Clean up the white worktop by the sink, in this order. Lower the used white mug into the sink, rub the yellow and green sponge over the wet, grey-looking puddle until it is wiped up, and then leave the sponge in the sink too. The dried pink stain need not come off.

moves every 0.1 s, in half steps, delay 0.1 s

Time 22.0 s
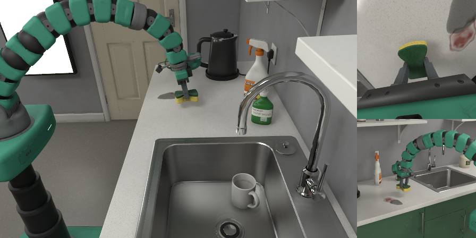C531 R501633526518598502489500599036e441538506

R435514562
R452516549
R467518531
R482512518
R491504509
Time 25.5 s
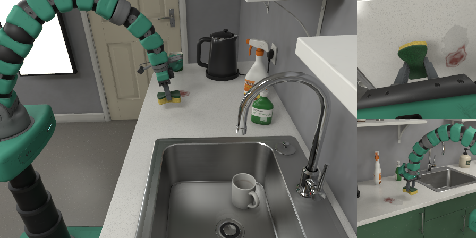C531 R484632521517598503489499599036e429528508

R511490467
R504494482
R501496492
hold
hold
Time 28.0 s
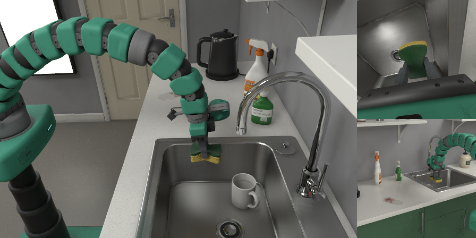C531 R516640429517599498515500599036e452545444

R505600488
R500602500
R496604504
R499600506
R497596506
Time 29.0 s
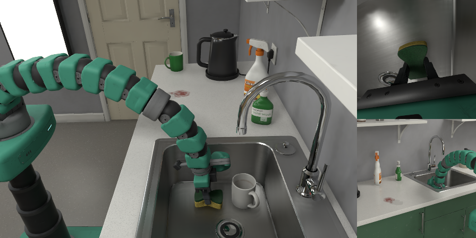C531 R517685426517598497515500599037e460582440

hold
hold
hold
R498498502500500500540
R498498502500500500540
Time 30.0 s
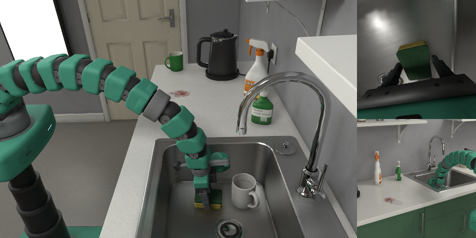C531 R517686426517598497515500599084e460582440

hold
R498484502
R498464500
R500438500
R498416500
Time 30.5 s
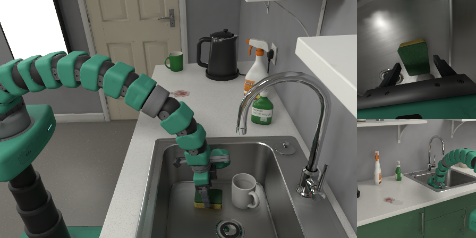C531 R517680426518598497515500599084e460579440

R496400500500500502500
R500390498
R500390500
R498390500
R494388501
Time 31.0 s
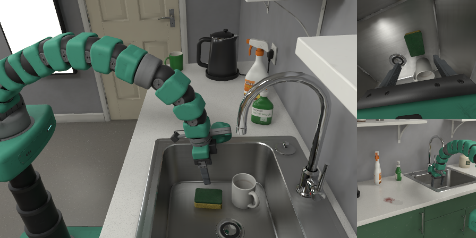C531 R517653426518598497515500599084e456559440

R484392501
R472398501
R458414502
R456432502
R462454501
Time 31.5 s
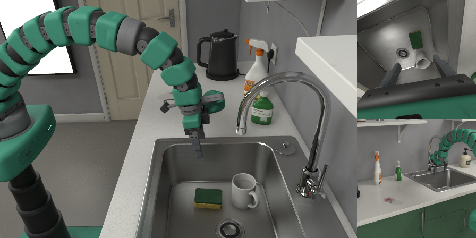C531 R510626427518598497515500599084e446537441

R476476500
hold
hold
hold
hold
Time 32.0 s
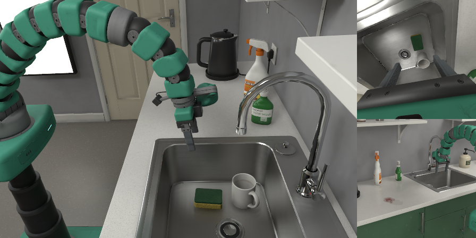C531 R506622427517598497515500599084e442531441

hold
hold
hold
hold
hold
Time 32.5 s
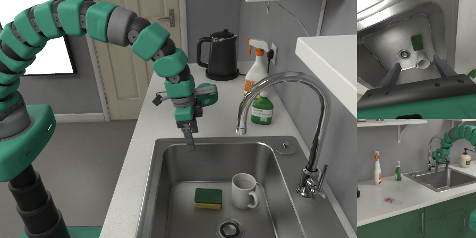C531 R506622427517598497515500599084e442531441

hold
hold
hold
hold
hold
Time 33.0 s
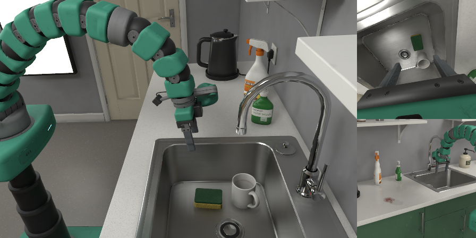C531 R506622427517598497515500599084e442531441

hold
hold
hold
hold
hold
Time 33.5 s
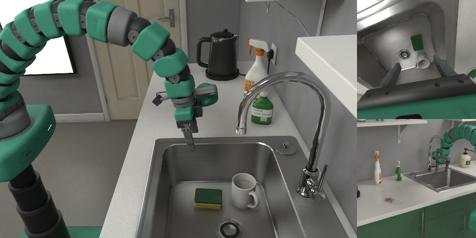C531 R506622427517598497515500599084e442531441

done
